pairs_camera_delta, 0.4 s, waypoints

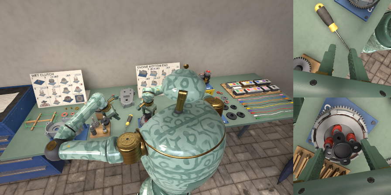R 11 130 990, 1 74 67, -81 -39 44, 68. L -196 129 899, 37 55 75, 47 59 -66, 25. Base. Camera 865, -1 -75 -67

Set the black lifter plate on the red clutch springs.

R: position x=-1 y=+8 z=+1 rotation rx=+0.3 ry=+1.0 rz=+0.3 grip=-10 | base forward=+0 left=+0 turn_left=+0.0
